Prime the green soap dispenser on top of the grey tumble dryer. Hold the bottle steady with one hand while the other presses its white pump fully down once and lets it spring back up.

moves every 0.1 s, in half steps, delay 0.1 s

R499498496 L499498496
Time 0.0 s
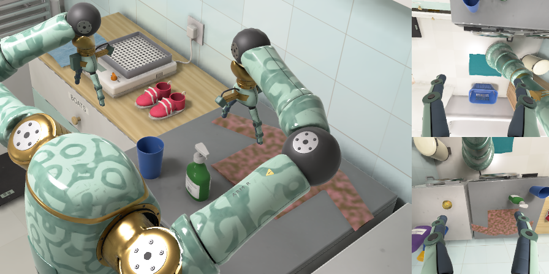C539 R528677478500600500435500576083t500451596i500549597e548644418 L449692521500600500565500424083t500550596i500451597e395676504

R499502496 L501500496
R501508496e505522507 L501508496e502508502
R501516496e508542510 L501516496e502518502
R501524496e508552512 L500524498e502526502
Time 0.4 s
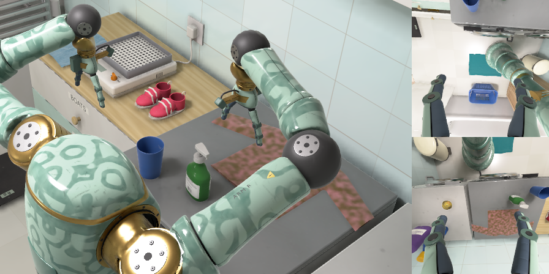C539 R528679478500600500435500576083t500450596i500549597e548645419 L449693521500600500565500424083t500550596i500451597e395677504

R501534496e506556509 L498532498e502534502
R499542496e506562509 L499540496e502542502
R498546498e508566512 L499546496e502546500
R498548498e508562510 L501548496e500540500
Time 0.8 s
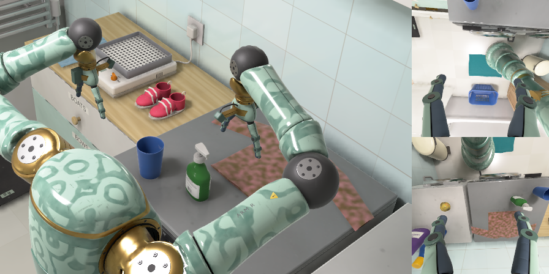C539 R528687478500600500435500576083t500450596i500549597e550657420 L449701521500600500565500424083t500550596i500451597e395685504

R501542496e505554507 L501542496e500536500
R501542496e505554507 L499540496e502538500
R499538496e503550507 L499538496e502538502
R499542496e503552507 L500540498e502540502
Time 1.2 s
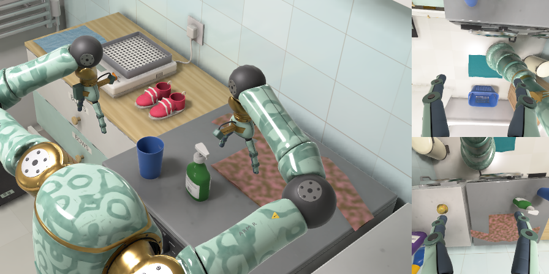C539 R528697478500600500435500576083t500450596i500549597e552670422 L449711521500600500565500424083t500550596i500451597e395694503

R501544496e505556507 L500542498e502542502
R501540496e504552509 L500540498e502540502
R499532496e503544507 L499534496e502534502
R498532498e501542506 L499532496e502534502
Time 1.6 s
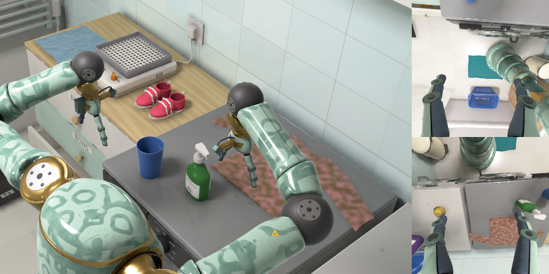C539 R529706478500600500435500576083t500450596i500549597e553681423 L449720521500600500565500424083t500550596i500451597e395703503

R498540498e503548507 L499538496e504540503
R501540496e503550507 L501540496e504540503
R501542496e505552507 L501540496e504540503
R501540496e505550507 L500538498e504540503
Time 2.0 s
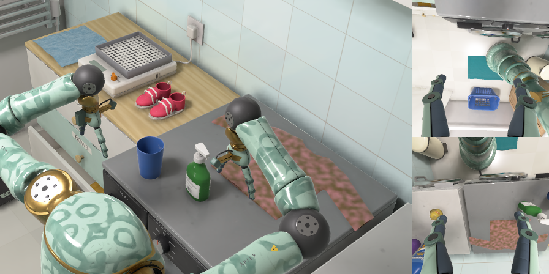C539 R529714478500600500435500576083t500450596i500549597e554691424 L449729521500600500565500424083t500550596i500451597e395711503

R499534496e503542507 L498532498e504534503
R499532496e503542507 L499534496e502534502
R499534496e503544507 L499536496e504536503
R500538498e503548507 L500536498e504536503
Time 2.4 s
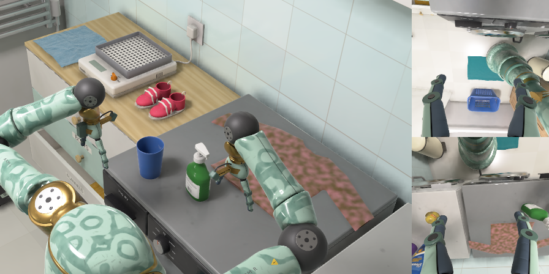C539 R529723478500600500435500576083t500450596i500549597e555701425 L449737521500600500565500424083t500550596i500451597e395720503

R500542498e504552509 L500542498e502540502
R501538496e505548507 L501540496e502540502
R499534496e503542507 L499532496e502534502
R499536496e503544507 L499534496e502536502
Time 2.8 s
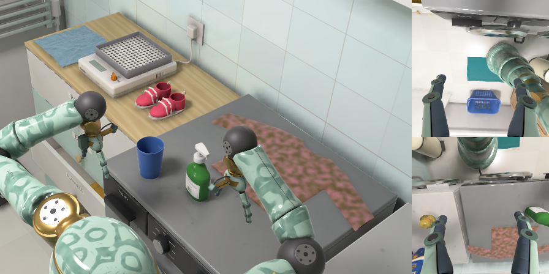C539 R529731478500600500435500576083t500450596i500549597e556711426 L449746521500600500565500424083t500550596i500451597e395728503

R498540498e504552509 L500540498e504542503
R500538498e504550509 L500538498e504540503
R501534496e503544507 L499532496e502534500
R499532496e503542507 L499532496e502534500
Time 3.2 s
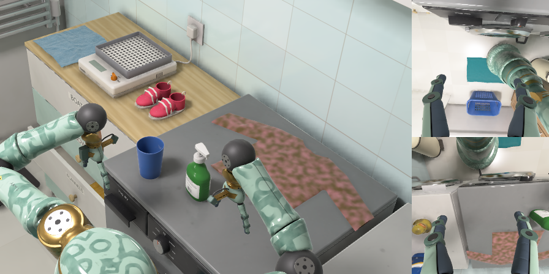C539 R529740478500600500435500576083t500450596i500549597e557722428 L449754521500600500565500424083t500550596i500451597e395737503

R499532496e503542509 L498532498e504538503
R499528496e503536507 L498528498e507538505
R499518496e501526504 L499520496e505528505
R499510496 L501510496e504514503
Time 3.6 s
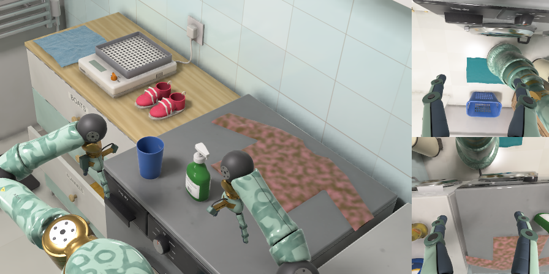C539 R528746478500600500435500576083t500450596i500549597e557730429 L449761521500600500565500424083t500550596i500451597e395745503

R498502498
R498500498
hold
hold
hold
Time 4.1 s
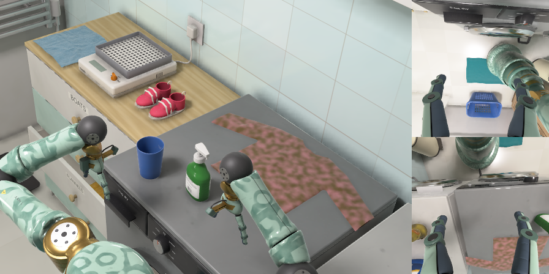C539 R528747478500600500435500576083t500450596i500549597e557732429 L449762521500600500565500424083t500550596i500451597e396747503

R500502500502496500500t500504500i500496500 L502496498t500493500i500510500
R501502506506492501500t500512503i500482504e501494496 L506492499502502498500t500488500i500512500
R499504514511486504500t500502500i500496500e501486492 L516486503t500488500i500511500
R500506520515480505500t500510502i500485502e504490489 L524480504503504496500t500490499i500510499
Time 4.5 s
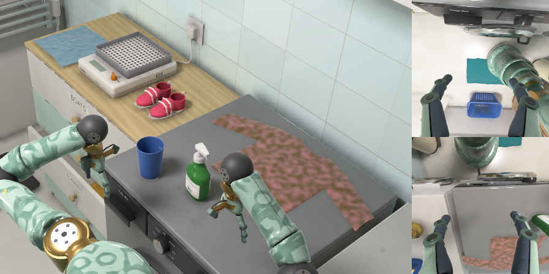C539 R528747479499600503432498573072t500457598i500541599e558731429 L450761521501600501565500424070t500541597i500460597e396746504

R501510527517474505500t500523500i500466496e504494491 L533472508503506494500t500493500i500511500
R501510531519472506500t500504500i500494500e501490492 L537468511503506492500t500495500i500511500
R500508522515478505500t500490497i500515497e501494496 L529476507503504494500t500495500i500512500
R499504514512486502500i500525498 L522482504503504496500t500495500i500512500
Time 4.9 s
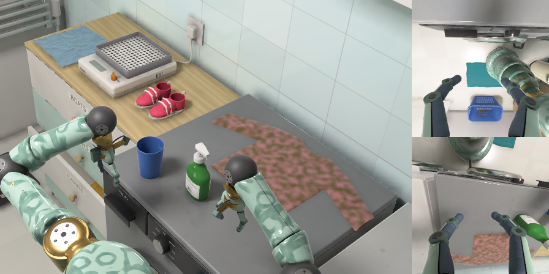C539 R528750486494599515420486558042t500469599i500522599e558729427 L457755524505600502562499421050t500532597i500472597e401744509

R498502510510488502500 L518486503503504496500t500493500i500512500
R499504508508490501500 L518486503t500492500i500512500
R499504508508490501500 L518486503500502498500t500492500i500506500
R500504510510488502500 L519482506503504496500t500488500i500506500
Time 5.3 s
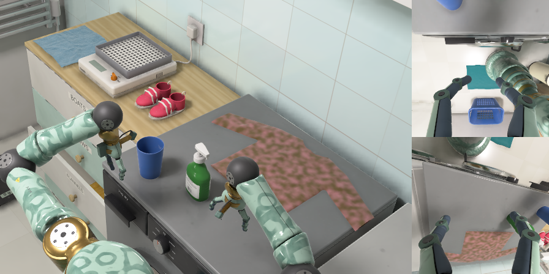C539 R528751489491597520415482550078t500455596i500544597e559730427 L461752525507600503560499420028t500524597i500485597e405742512

R500506520516482503500 L531472510505506495500t500488500i500504500e531482518
R499510528522474502500 L545462512505508493500t500495499i500510497
R498512532526472501500e503538509 L552460515505508493500t500484492i500526485e545466520
R498512532526472501500 L554460516503508492500t500493498i500509497e538454513
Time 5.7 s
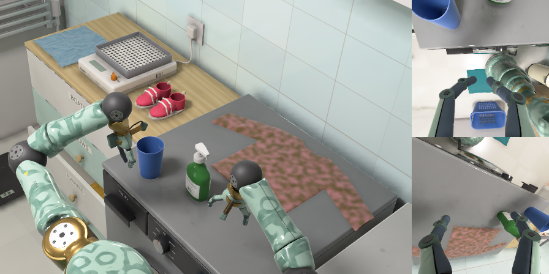C539 R528752494485594531409475533078t500455596i500544597e559733427 L469746528511599506556499417010t500513596i500493596e411738516

R498512532526472501500 L552458515505508493500t500485494i500515491
R498512532526472501500 L550460515506508491500t500502503i500489505
R498512534529474499500 L552464515506508491500
R498512534529474499500 L554464516505508493500e542460504
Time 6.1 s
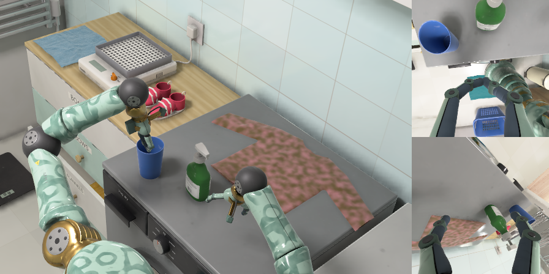C539 R528755502477586545405470508078t500455596i500544597e559741428 L481738532518598508551498414000t500508595i500498594e419729518

R498514532529476497500 L552464515505508493500
R496514532529476497500 L552464515506508491500
R496514534527476497500 L552468515504508491500
R496514534527478495500 L552472515503508492500
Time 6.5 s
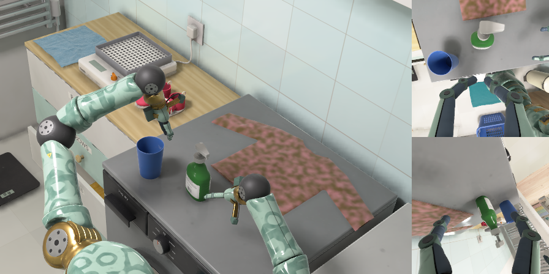C539 R527758509470577556405472487078t500455596i500544597e559748429 L491731536523597511546499411008t500510597i500491596e428722519

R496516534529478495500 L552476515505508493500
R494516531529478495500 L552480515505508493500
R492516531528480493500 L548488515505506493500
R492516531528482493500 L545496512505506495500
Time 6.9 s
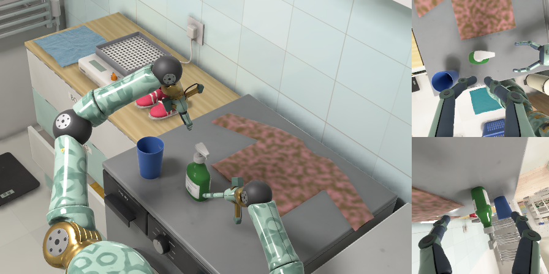C539 R526762519461564566409482463078t500455596i500544597e557755432 L504726541530595512540499408009t500510597i500491597e438717519

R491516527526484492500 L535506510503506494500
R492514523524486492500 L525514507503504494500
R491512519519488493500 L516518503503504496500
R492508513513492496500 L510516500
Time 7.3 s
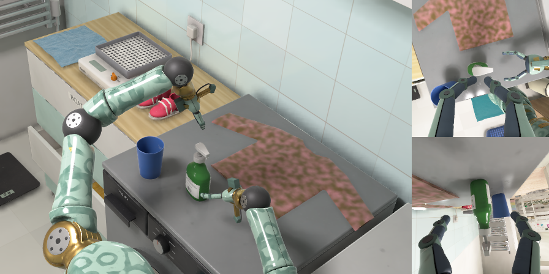C539 R524765525456553572413495451078t500455596i500544597e554760434 L511728544534593513537500407009t500510597i500491597e443716519

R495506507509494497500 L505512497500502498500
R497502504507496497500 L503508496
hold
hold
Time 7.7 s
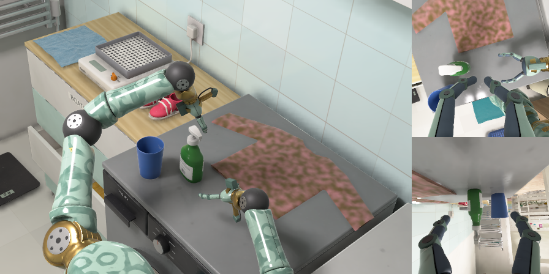C539 R523767527454550574415500447078t500455596i500544597e552763435 L512731544535593513535500406009t500510597i500491597e443717520

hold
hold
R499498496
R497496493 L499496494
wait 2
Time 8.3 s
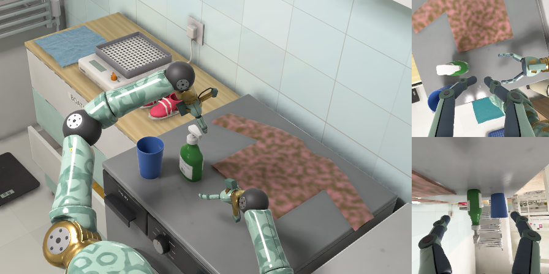C539 R523766527454550574415500447078t500455596i500544597e552763435 L512730544535593513535500406009t500510597i500491597e443717520

R501498496 L499498496
hold
R498498498 L498498498t500494500i500505500
R495500503506504503500 L498498502
R490502512509506506500 L497500508t500494500
R483502527511508506500 L493502517t500496500i500505500e507510505
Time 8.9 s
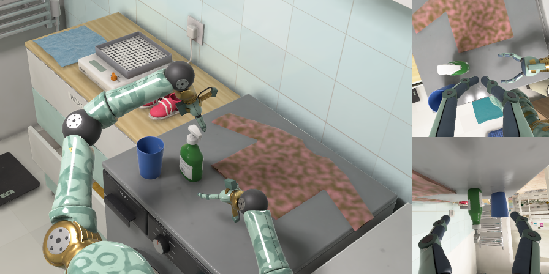C539 R522767528455547576414500449078t500455596i500544597e552763435 L512730544535593513535500406000t500505597i500494597e443717520

R476502542513510506500 L489504526502500498500t500496498i500504498
R470506556513512506500 L487508536t500491495i500512494
R466508563513512506500 L487508540t500487492i500518489
R468506565515512507500 L487512540t500495498i500507497
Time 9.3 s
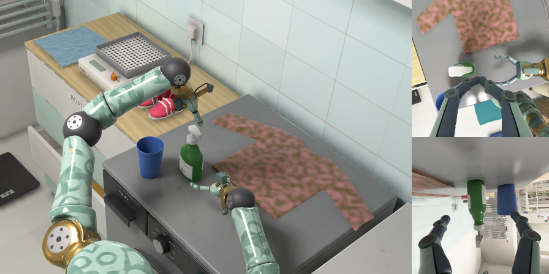C539 R517768539459538583410500455078t500455596i500544597e546765441 L510732551535593514536500407000t500503596i500496596e443719521

R468504563515510507500 L487516538
R472502556511508506500 L488520534t500496498
R475502548507506505500t500506501i500495500 L491522527i500506497
R479502537504504503500t500507500 L495522517t500496498
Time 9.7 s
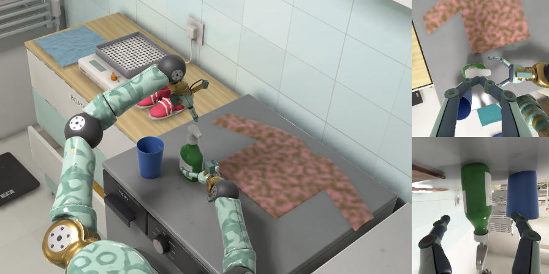C539 R511769553463529588408500461078t500455596i500544597e533765451 L507736560535593514535500406000t500503596i500496597e444721521

R481500525e454472528 L496520509
R483498513500498500500i500496500e474462522 L498514502
R495498507500500500500t500501500i500496500e487460514 L498508498
Rt500501500i500496500e495474507
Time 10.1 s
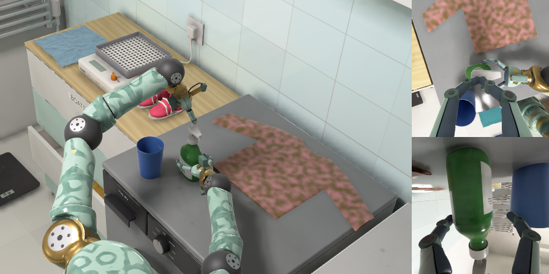C539 R507770559463528589408499462066t500462596i500538597e524759457 L507740563535593514535500406000t500503596i500496596e443723522

R503496494t500502500i500496500 L499500496i500506498
Rt500503500i500496500 Lt500497498
Rt500503500i500496500
Rt500503500i500495500 Li500505497
Rt500503500i500495500 Li500505497
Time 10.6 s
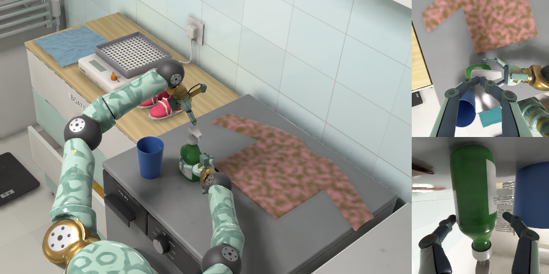C539 R508770560464528589407499463058t500465596i500533597e524756457 L507741563535593514535500406000t500503596i500496597e443723522

Rt500503500i500495500
Rt500498500i500495500
Ri500495500
Ri500495500
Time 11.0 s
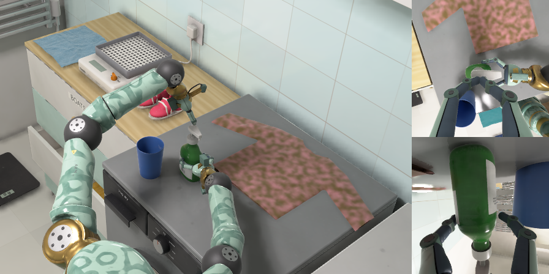C539 R508770560464528589407499462050t500467596i500528597e524756457 L507741563535593514535500406000t500503596i500496596e443723522

Ri500495500 L501498496
Ri500495500
Ri500495500
Ri500495500 Lt500497498
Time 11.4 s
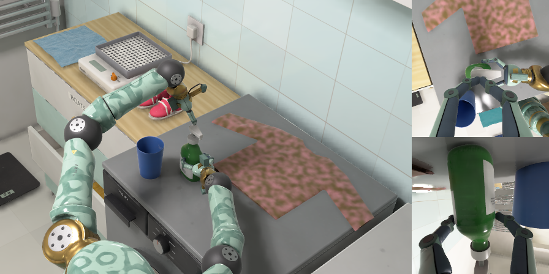C539 R508770560464528589407499462048t500464596i500523597e524756457 L507741562535593514535500406000t500503596i500496596e443723522

Rt500506500i500496499
Rt500513500i500488497
Rt500519498i500481493 Li500504498
Rt500518498i500478492
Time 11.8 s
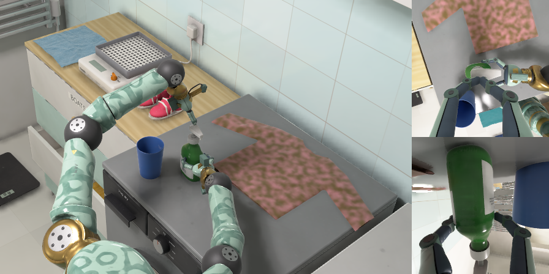C539 R508770560464528589407499462044t500466596i500521597e524756457 L507741563535593514535500406000t500504596i500496596e443723522

R497496491t500518498i500477491
R496496489t500517498i500476491
hold
Ri500477491
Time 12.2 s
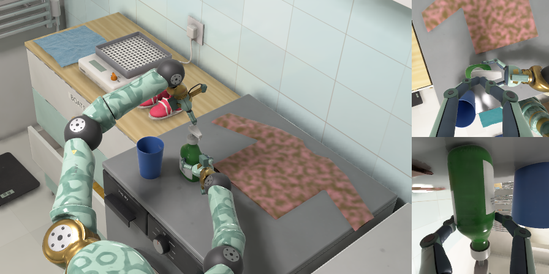C539 R508770559464528589407499462042t500468596i500521597e525756457 L507741563535593514535500406000t500503595i500496596e443723522

R499496494
hold
L499506496
L499520496
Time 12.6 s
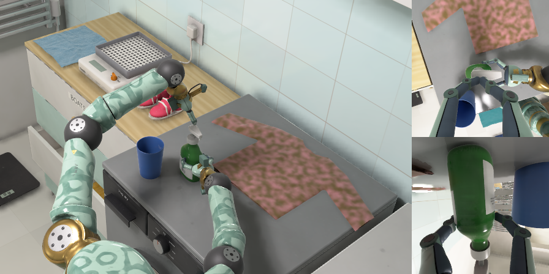C539 R508770559464528589407499462042t500468596i500521597e525756457 L507741563535592514535500406000t500503595i500496596e443723522

L498528498
L501530496
L501524496
L498516498i500505498
